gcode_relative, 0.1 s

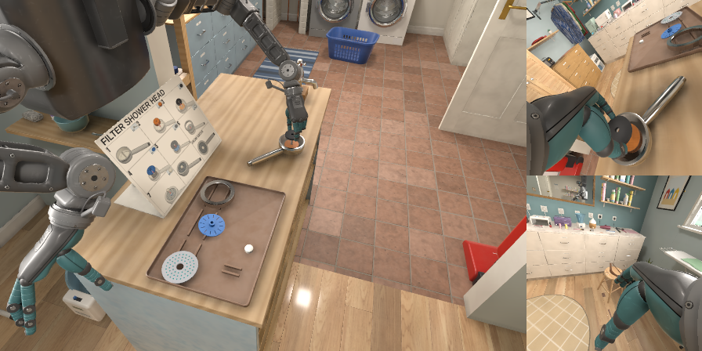R 312 -454 266, 32 -24 -92, -50 -86 5, 96, tips 15 -12 123, 21 106 124, 4 106 125, -13 107 122. L 436 391 76, 0 0 -100, -63 78 -1, 34, tips 15 -11 124, 15 -76 125, 7 -44 67, -10 -41 60. Base. Camera 696 -547 784, -27 67 -69, 93 38 0

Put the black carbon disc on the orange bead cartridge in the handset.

T2 G91 G1 X0.5 Y0.2 Z-0.6 A0.0 B0.0 C0.0 S19.2
